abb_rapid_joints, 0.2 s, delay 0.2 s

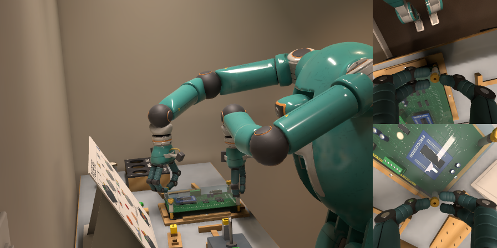R joints 85 37 -77 75 -95 80 -167, 530 -99 60, 0 0 -100, 75 67 0, 14, tips 0 -16 130, 12 15 131, -12 15 131. L joints 71 33 -67 115 -110 97 163, 334 25 61, 0 0 -100, 33 94 0, 14, tips 0 16 130, 12 -15 131, -12 -15 131. Torso joints 481. Base. Camera 707 1694 600, -14 -97 -18, -99 15 -7
T_ROB_R: MoveAbsJ [84.6,37.0,-77.2,75.0,-94.7,80.4,-166.6], vmax, fine, tool0;
T_ROB_R: g_MoveTo 14.0;
T_ROB_R: Set_thumb [0.0,-15.9,129.9];
T_ROB_R: Set_index [11.5,15.0,130.9];
T_ROB_R: Set_middle [-11.5,15.4,131.0];
T_ROB_L: MoveAbsJ [70.7,32.5,-66.7,115.0,-110.2,96.8,163.1], vmax, fine, tool0;
T_ROB_L: g_MoveTo 14.3;
T_ROB_L: Set_thumb [0.0,16.1,129.6];
T_ROB_L: Set_index [11.5,-15.5,130.5];
T_ROB_L: Set_middle [-11.5,-15.1,130.9];
Set_torso [481.1];
Set_base [0.0,0.0,0.0];

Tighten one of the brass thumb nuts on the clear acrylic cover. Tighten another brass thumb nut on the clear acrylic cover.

T_ROB_R: MoveAbsJ [84.5,37.1,-77.2,75.1,-94.8,80.4,-163.8], vmax, fine, tool0;
T_ROB_R: g_MoveTo 8.5;
T_ROB_R: Set_thumb [0.0,-16.9,129.9];
T_ROB_R: Set_index [11.5,7.6,130.9];
T_ROB_R: Set_middle [-11.5,8.2,131.1];
T_ROB_L: MoveAbsJ [70.8,32.7,-67.1,115.1,-110.2,96.5,160.6], vmax, fine, tool0;
T_ROB_L: g_MoveTo 8.3;
T_ROB_L: Set_thumb [0.0,17.1,129.6];
T_ROB_L: Set_index [11.5,-8.0,130.5];
T_ROB_L: Set_middle [-11.5,-7.5,130.9];
